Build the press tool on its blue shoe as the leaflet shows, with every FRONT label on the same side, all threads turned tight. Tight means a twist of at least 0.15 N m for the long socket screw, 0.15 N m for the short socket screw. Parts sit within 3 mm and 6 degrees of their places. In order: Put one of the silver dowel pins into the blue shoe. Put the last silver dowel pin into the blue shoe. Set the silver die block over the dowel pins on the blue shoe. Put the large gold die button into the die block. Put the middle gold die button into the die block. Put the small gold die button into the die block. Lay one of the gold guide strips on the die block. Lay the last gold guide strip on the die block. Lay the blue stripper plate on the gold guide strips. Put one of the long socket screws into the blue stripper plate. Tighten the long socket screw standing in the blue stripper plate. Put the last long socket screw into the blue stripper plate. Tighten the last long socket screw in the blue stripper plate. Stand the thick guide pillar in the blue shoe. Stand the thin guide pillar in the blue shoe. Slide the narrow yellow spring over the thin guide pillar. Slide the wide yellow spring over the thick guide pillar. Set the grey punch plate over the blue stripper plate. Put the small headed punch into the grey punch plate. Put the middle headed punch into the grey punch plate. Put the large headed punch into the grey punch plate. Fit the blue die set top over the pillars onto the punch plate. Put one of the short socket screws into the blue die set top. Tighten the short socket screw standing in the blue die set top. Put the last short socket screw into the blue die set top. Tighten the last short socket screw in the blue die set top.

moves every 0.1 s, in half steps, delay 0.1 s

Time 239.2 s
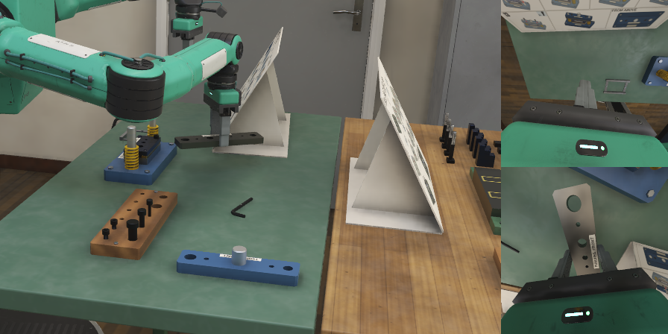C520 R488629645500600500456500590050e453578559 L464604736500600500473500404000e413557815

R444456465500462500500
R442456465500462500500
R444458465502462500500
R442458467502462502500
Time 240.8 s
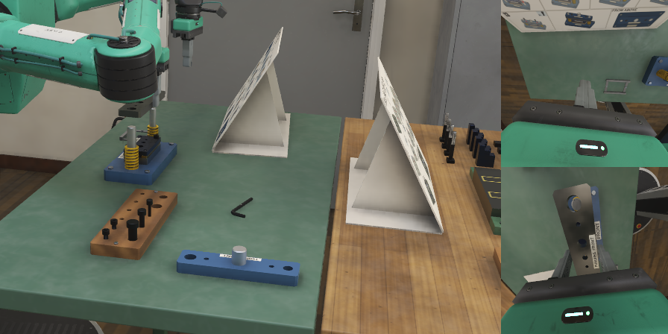C520 R446612647499600500401499516050e452570556 L464604736500600500473500404000e414558815

hold
hold
hold
hold
R498500500502498500500
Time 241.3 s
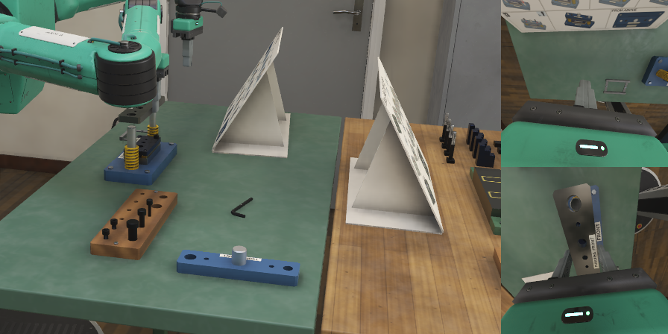C520 R446613647499600500401499516050e452571556 L464604736500600500473500404000e414558815

R496508500
R496510500
R496506500
R498504500
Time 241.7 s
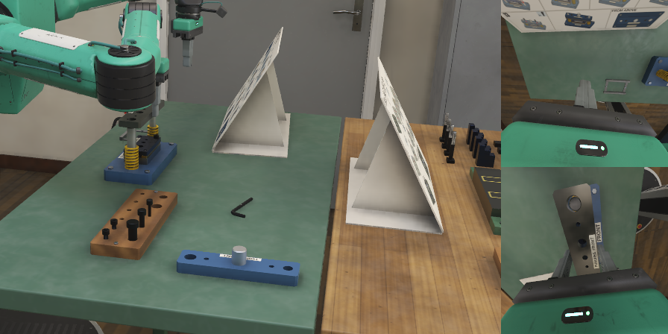C520 R446616647499600501401499515050e451573555 L464604736500600500473500404000e414558815

R498504498
R498500498
hold
hold
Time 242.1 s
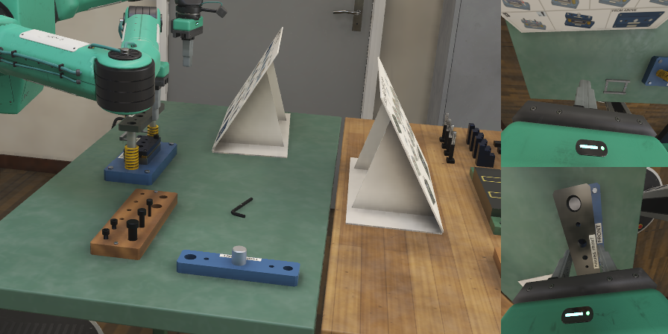C520 R446618647499600501401499515050e451574555 L464604736500600500473500404000e414558815

R496508500
R496524500
R498534498
R498532498
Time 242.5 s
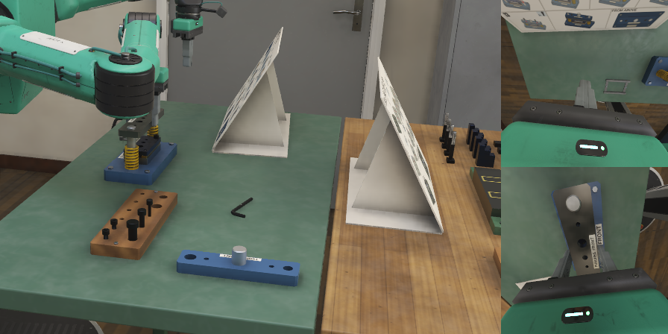C520 R446623647499600501401499515050e451577555 L464604736500600500473500404000e414558815

R496522498
R496512498
R498502500
hold
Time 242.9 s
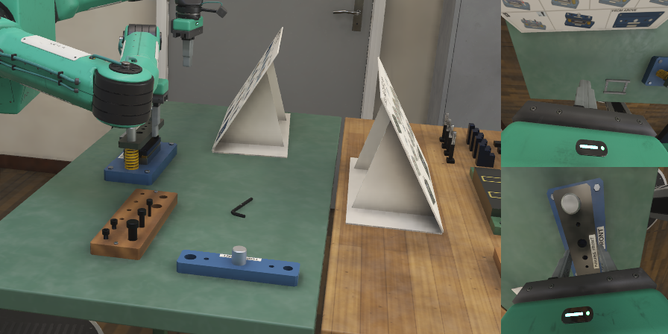C520 R446628647499600501401499515050e450580555 L464604736500600500473500404000e414558815

hold
hold
R498500498500500500510
R498500498500500500508
hold
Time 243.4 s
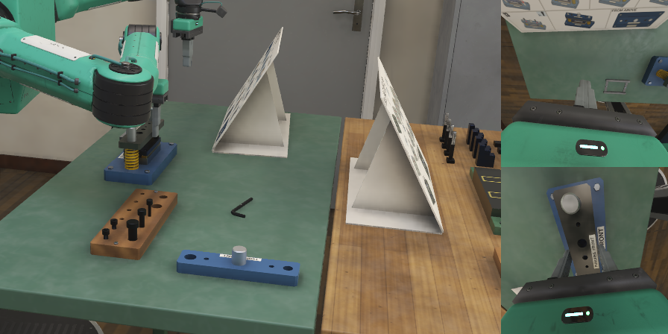C520 R446628647500600501401499515058e450580555 L464604736500600500473500404000e414558815

hold
R498490500
R496472500
R498448492
